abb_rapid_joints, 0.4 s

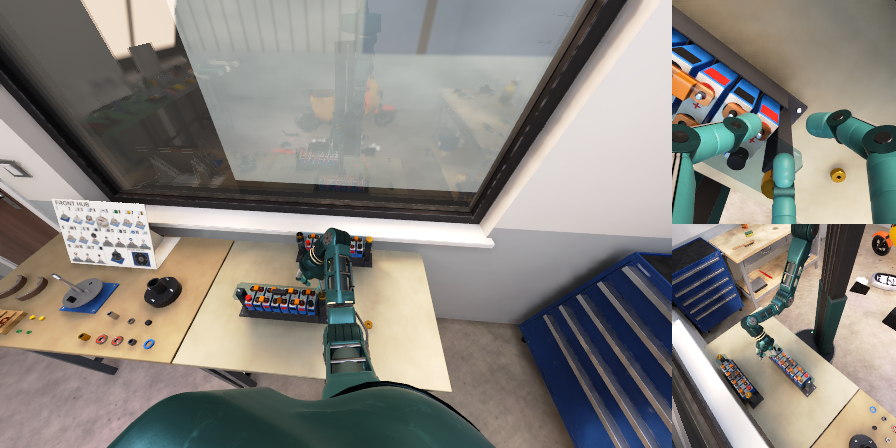R joints -38 28 81 42 -104 103, 394 333 1008, 0 0 -100, 61 -79 0, 36, tips 0 -29 152, 25 15 152, -18 10 150. Torso joints 834. Base. Head 34 46. Camera 97 46 1730, 57 39 -72, 56 -83 0
MoveAbsJ [-37.7,28.2,81.3,41.8,-104.5,103.0], vmax, fine, tool0;
g_MoveTo 35.9;
Set_thumb [0.0,-29.3,152.0];
Set_index [25.2,14.5,152.3];
Set_middle [-17.7,10.2,149.7];
Set_torso [834.1];
Set_base [0.0,0.0,0.0];
Set_head [34.3,45.9];

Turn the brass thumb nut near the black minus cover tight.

MoveAbsJ [-35.2,26.2,84.4,42.4,-107.0,101.7], vmax, fine, tool0;
g_MoveTo 44.4;
Set_thumb [0.0,-28.7,152.0];
Set_index [25.0,15.0,152.2];
Set_middle [-28.8,17.3,153.8];
Set_base [0.1,0.0,0.0];
